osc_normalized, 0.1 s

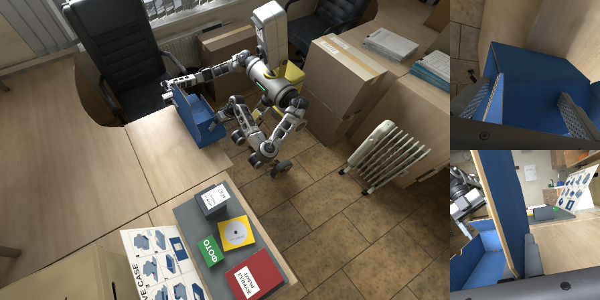R 521 -211 878, 3 100 6, 100 -4 6, 3. L 390 10 844, 43 -22 -87, 90 14 41, 96. Base. Camera 715 689 1806, -25 -47 -85, -86 52 -4

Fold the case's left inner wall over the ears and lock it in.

[0.000, 0.000, 0.000, 0.000, 0.000, 0.000, 1.00, 0.012, -0.060, -0.014, 0.044, 0.014, -0.057, -0.74, 0.000, 0.000, 0.000]
